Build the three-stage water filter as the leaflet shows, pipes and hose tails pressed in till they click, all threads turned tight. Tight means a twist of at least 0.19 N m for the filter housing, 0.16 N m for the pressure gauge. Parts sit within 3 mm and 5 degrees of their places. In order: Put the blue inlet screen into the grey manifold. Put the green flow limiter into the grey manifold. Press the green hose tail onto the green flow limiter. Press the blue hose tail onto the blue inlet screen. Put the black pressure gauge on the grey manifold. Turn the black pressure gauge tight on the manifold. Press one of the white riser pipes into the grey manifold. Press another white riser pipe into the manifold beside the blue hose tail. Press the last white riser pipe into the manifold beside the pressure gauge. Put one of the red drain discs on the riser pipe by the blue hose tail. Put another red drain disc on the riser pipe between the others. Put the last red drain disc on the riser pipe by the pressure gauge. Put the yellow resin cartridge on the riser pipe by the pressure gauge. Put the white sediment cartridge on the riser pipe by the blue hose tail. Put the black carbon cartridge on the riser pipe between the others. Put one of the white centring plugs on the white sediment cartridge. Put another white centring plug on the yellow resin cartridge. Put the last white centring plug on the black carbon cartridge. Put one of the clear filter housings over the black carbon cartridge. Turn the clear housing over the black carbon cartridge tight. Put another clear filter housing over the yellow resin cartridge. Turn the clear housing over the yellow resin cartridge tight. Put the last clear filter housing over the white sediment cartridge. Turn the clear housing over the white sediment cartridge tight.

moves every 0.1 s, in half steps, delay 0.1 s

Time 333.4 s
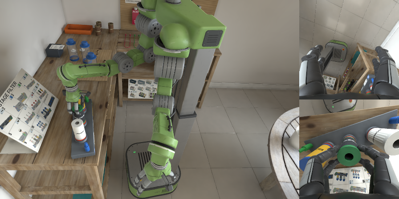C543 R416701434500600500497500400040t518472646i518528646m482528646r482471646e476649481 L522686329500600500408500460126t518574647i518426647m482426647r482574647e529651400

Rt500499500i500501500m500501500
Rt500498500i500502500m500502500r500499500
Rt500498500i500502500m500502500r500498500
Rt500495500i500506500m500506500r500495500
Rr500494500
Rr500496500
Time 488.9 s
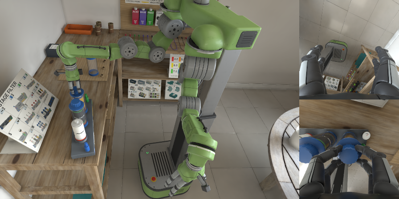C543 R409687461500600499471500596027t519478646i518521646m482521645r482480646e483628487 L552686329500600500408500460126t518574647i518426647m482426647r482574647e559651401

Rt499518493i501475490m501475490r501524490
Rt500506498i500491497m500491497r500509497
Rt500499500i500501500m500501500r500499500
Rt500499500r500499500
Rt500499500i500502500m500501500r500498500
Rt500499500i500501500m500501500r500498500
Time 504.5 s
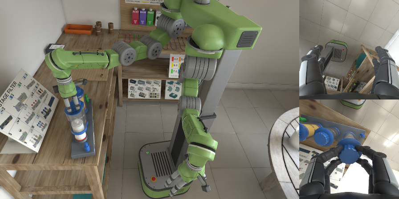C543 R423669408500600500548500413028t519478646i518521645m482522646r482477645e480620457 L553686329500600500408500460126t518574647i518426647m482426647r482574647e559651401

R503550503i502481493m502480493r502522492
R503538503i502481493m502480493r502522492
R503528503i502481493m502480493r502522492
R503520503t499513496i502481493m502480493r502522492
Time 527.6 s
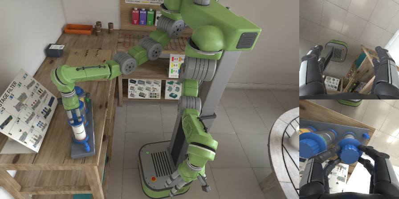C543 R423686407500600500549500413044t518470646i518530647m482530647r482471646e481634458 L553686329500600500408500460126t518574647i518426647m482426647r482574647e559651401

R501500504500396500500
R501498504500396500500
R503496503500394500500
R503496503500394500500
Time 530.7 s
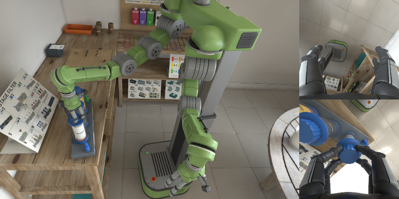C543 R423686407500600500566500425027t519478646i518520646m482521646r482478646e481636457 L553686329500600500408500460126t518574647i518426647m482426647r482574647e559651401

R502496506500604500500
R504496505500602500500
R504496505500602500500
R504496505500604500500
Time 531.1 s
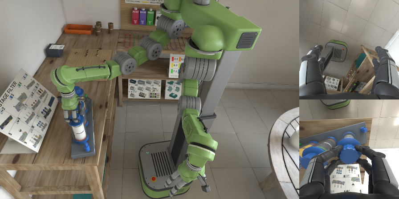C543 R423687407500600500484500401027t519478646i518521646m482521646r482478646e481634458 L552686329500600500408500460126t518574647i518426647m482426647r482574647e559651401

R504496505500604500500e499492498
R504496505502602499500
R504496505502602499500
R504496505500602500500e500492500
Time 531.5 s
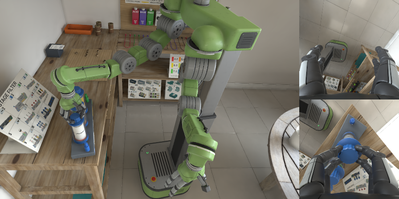C543 R422687407500600500425500434027t519478646i518521646m482521646r482478646e481633458 L552686329500600500408500460126t518574647i518426647m482426647r482574647e559651401

R504496505500604500500
R504496505500604500500
R504496505500604500500
R506496504500602500500e500488500
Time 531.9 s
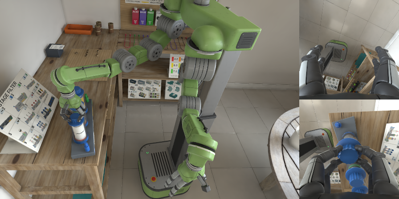C543 R422687407500600500400500506027t519478646i518520646m482521646r482478646e481631458 L552686329500600500408500460126t518574647i518426647m482426647r482574647e559651401

R506496504500602500500
R506496504500602500500
R506496504500602500500e497482499
R506496504500584500500
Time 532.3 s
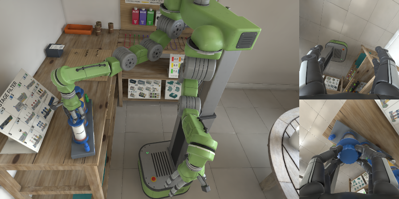C543 R422687407500600500433500574027t519478646i518520646m482521646r482478646e482628458 L552686329500600500408500460126t518574647i518426647m482426647r482574647e559651401

R503496503500562500500
R503496503500546500500
R503496503500532500500e497498499
R503496503500518500500
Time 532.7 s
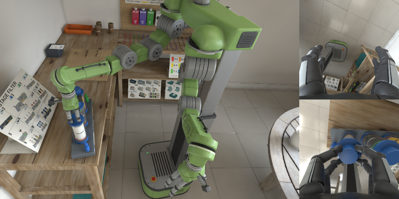C543 R422687407500600500471500596026t518478646i518520646m482521646r482478646e482626458 L553686329500600500408500460126t518574647i518426647m482426647r482574647e559651401

Ri501467483m501466483r501533484
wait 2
Rt500513496i500481493m500480493r500519493
Rt500501500i500498500m500498500r500502500
Rt500499500i500501500m500501500r500499500
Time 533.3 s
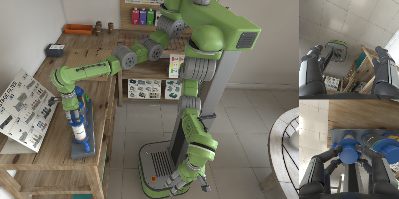C543 R422687407500600500472499596027t518477646i518520646m482522646r482478646e482626458 L553686329500600500408500460126t518574647i518426647m482426647r482574647e559651401

Rt500499500i500501500m500501500r500499500
Rt500499499i500502499m500501499r500498499
Rt500498499i500502499m500501499r500498499
Rt500494500i500508500m500506500r500494500
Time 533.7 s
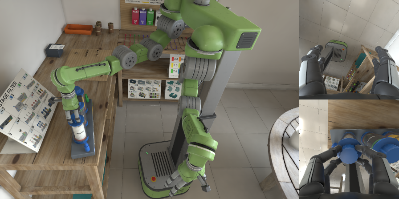C543 R422687407500600500474500597033t518475646i518523646m482525646r482475646e482626458 L553686329500600500408500460126t518574647i518426647m482426647r482574647e559651401

Rt500494500i500509500m500507500r500494500
R504498505500502500500t500496501r500495501
Ri500503501m500502501r500498501
R503500503i500500501
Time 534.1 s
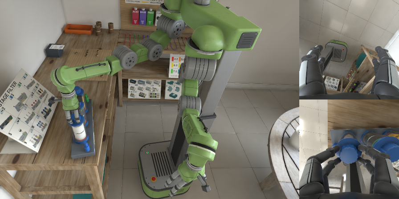C543 R423687407500600500476500597046t518469646i518531646m482531646r482469646e482626458 L553686329500600500408500460126t518574647i518426647m482426647r482574647e559651401

hold
Ri500499500
hold
hold
R503486503
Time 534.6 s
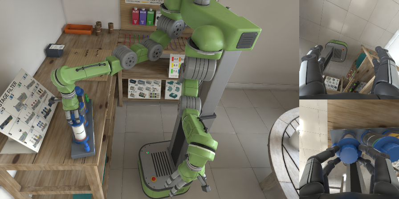C543 R423687407500600501476499597047t518469647i518531647m482531647r482469647e482626458 L553686329500600500408500460126t518574647i518426647m482426647r482574647e559651401

R503472503t500498500i500503500m500503500r500498500
R505460503498496501500t500493500i500507500m500507500r500493500
R507456502499490503500
R513460502499480504500
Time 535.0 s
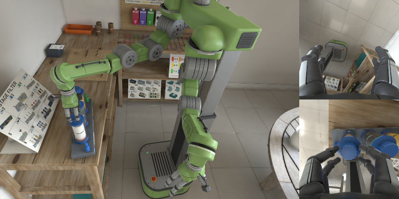C543 R423682407500600500475500597051t518466647i518534647m482533647r482467647e482624458 L553686329500600500408500460126t518574647i518426647m482426647r482574647e559651401

R518468503501472508500
R524472503503468508500
R527472504503468508500
R527470506504466505500
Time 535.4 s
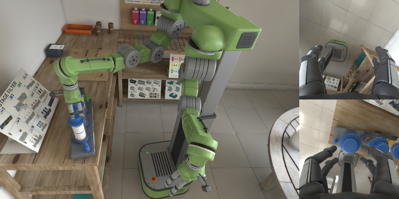C543 R427674407494600500454497589060t518462647i518538647m482537647r482462647e488626460 L553686329500600500408500460126t518574647i518426647m482426647r482574647e559651401

R527468506505466503500
R527468504503470501500e513502500
R525472504503472501500
R520474504503476501500
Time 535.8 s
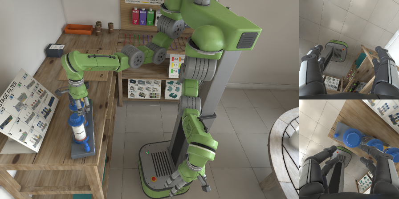C543 R432667408491600500434494575060t518462647i518538647m482537647r482462647e492627460 L553686329500600500408500460126t518574647i518426647m482426647r482574647e559651401

R516478503502482499500
R512486504502490499500
R508492504500494500500e505486503
R505496503
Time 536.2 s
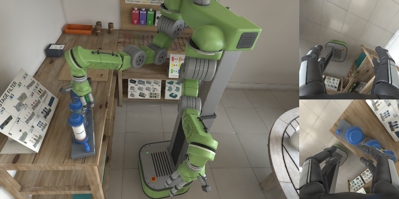C543 R435663408490599500426493566060t518462647i518538647m482537647r482462647e493625461 L553686329500600500408500460126t518574647i518426647m482426647r482574647e559651401

hold
hold
hold
hold
hold
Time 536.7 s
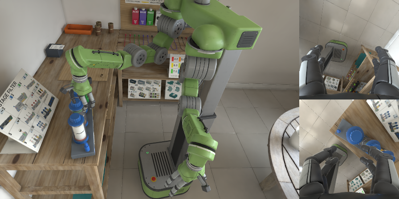C543 R435663408490600499425493566060t518462647i518538647m482537647r482462647e493624461 L553686329500600500408500460126t518574647i518426647m482426647r482574647e559651401

hold
R501498502
hold
hold
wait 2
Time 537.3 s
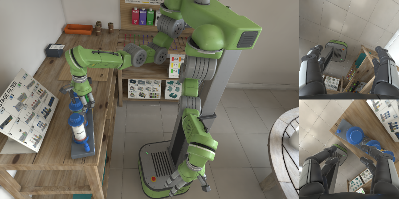C543 R435663408490600499425493566060t518462647i518538647m482537647r482462647e493624461 L553686329500600500408500460126t518574647i518426647m482426647r482574647e559651401

hold
hold
hold
hold
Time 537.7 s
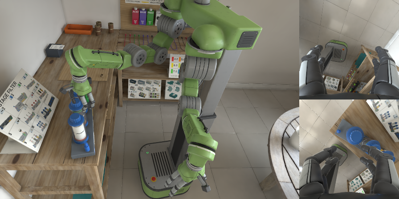C543 R435663408490600499425493566060t518462647i518538647m482537647r482462647e493624461 L553686329500600500408500460126t518574647i518426647m482426647r482574647e559651401

hold
hold
hold
hold
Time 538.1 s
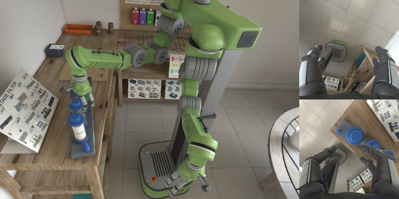C543 R435663408490600499425493566060t518462647i518538647m482537647r482462647e493624461 L553686329500600500408500460126t518574647i518426647m482426647r482574647e559651401

done
